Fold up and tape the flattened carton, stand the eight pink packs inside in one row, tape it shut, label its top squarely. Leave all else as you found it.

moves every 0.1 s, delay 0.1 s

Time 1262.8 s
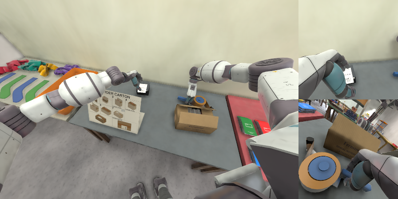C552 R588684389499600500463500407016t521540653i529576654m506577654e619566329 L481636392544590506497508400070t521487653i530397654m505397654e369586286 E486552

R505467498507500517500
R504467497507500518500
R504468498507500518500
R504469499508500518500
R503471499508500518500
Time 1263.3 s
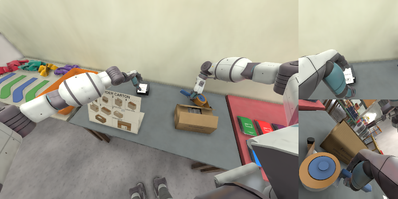C552 R588667389469594513463500407016t522540653i529576654m506576654e634560318 L481636393544590506497508400070t521487653i530397654m505397654e369586286 E486552

R503473498507500518500
R503473498507500518500
R503472499507500518500
R503469499507500518500
R502464499507500517500e513492484
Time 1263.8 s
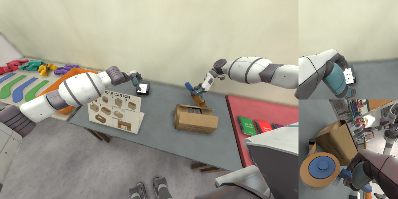C552 R588652389440577524463500407016t523540653i529577654m506575653e645558306 L481636392544590506497508400070t521487653i530397654m505397654e369586286 E486552

R501456499505500512500e513487484
R501451499503500506500e512485486
R500467498501500502500
hold
R500499500
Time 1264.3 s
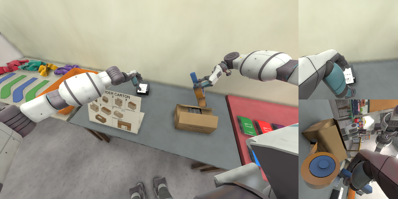C552 R588633389430565529462501407016t523540653i529577654m506575653e651553299 L481636393544590506497508400070t521487653i530397654m505397654e369586286 E486552

hold
Rt500527490i500482493m500493498
hold
R500489499
R500472499
